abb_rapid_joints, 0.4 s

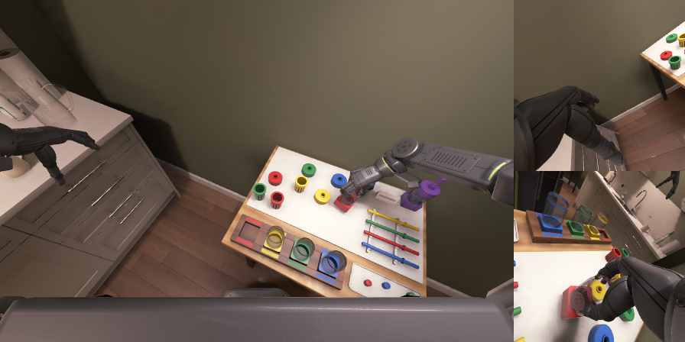R joints 73 60 -109 74 135 -60 -108, 454 -335 962, 0 0 -100, -15 99 0, 47, tips 12 11 105, 21 70 105, 6 71 105, -8 34 48, -18 33 44. L joints -51 73 65 128 84 -70 8, 387 390 1218, 0 0 -100, -97 26 0, 81, tips 13 10 103, 18 -89 104, 3 -90 105, -11 -90 102, -24 -88 86. Torso joints 902. Base. Head 0 55. Camera 126 0 1561, 57 0 -82, 0 -100 0
T_ROB_R: MoveAbsJ [73.4,59.9,-108.8,73.6,134.8,-59.8,-107.9], vmax, fine, tool0;
T_ROB_R: g_MoveTo 47.0;
T_ROB_R: Set_thumb [12.5,11.0,104.7];
T_ROB_R: Set_index [20.7,70.0,105.3];
T_ROB_R: Set_middle [5.5,71.2,104.8];
T_ROB_R: Set_ring [-7.9,33.8,48.4];
T_ROB_R: Set_little [-17.7,33.0,43.9];
T_ROB_L: MoveAbsJ [-50.8,72.8,65.3,128.2,84.0,-70.5,8.5], vmax, fine, tool0;
T_ROB_L: g_MoveTo 80.6;
T_ROB_L: Set_thumb [12.7,10.4,103.3];
T_ROB_L: Set_index [17.7,-89.1,104.2];
T_ROB_L: Set_middle [3.4,-89.6,105.2];
T_ROB_L: Set_ring [-10.5,-90.1,102.1];
T_ROB_L: Set_little [-23.7,-87.9,85.7];
Set_torso [901.9];
Set_base [0.0,0.0,0.0];
Set_head [0.0,55.0];

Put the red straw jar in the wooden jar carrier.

T_ROB_R: MoveAbsJ [83.4,60.6,-113.6,96.4,126.4,-52.8,-90.0], vmax, fine, tool0;
T_ROB_R: g_MoveTo 32.1;
T_ROB_R: Set_thumb [15.8,48.6,92.5];
T_ROB_R: Set_index [18.4,50.3,102.3];
T_ROB_R: Set_middle [4.9,52.1,100.0];
T_ROB_R: Set_ring [-8.9,34.8,47.4];
T_ROB_R: Set_little [-17.7,34.0,42.9];
T_ROB_L: MoveAbsJ [-50.7,72.9,65.4,128.2,84.2,-70.6,8.6], vmax, fine, tool0;
Set_torso [900.6];
Set_base [0.0,0.1,0.0];
